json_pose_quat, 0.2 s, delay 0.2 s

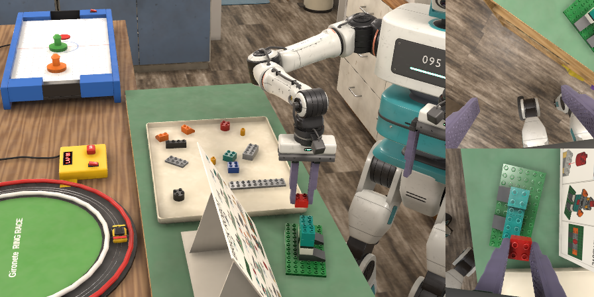R 501 -134 130, -1 0 -100, 60 -80 0, 30. L 414 151 253, 0 0 -100, 0 -100 0, 128. Base. Camera 1664 483 1042, -69 -51 -51, -60 80 2
{"right": {"position": [0.501, -0.134, 0.130], "rotation": [0.001, 0.949, 0.315, -0.004], "gripper": 0.030}, "left": {"position": [0.414, 0.151, 0.253], "rotation": [0.001, -1.000, -0.001, -0.001], "gripper": 0.128}, "base": [0.000, 0.000, 0.000]}

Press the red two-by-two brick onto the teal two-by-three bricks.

{"right": {"position": [0.522, -0.099, 0.111], "rotation": [-0.001, 0.958, 0.288, 0.001], "gripper": 0.000}, "left": {"rotation": [0.000, -1.000, -0.001, 0.000]}}
